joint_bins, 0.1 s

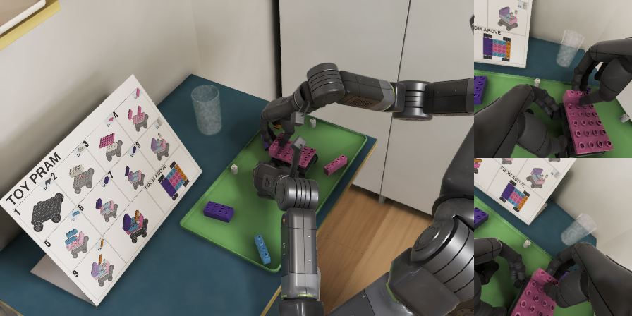R joints 55 17 -46 108 25 -99 47, 514 -50 82, 2 3 -100, 99 11 2, 9, tips 15 35 124, 23 59 125, 4 59 125, -10 43 56, -22 42 51. L joints 34 28 -46 118 25 -63 92, 473 -2 41, 10 -77 -64, -97 -21 11, 45, tips 15 -16 125, 24 -76 126, 6 -76 125, -10 -40 66, -21 -39 59. Torso joints 264. Base. Camera -26 767 1034, 44 -54 -71, -82 -57 -8

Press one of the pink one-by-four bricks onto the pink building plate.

128 128 128 128 128 128 128 0 126 115 136 129 136 132 128 136 132 128 128 128 128 128 128 128 128 128 128 128 128 128 123 128 128 128 128 128 128 128 128 128 128 128 128 128 128 128 128 128 128 128
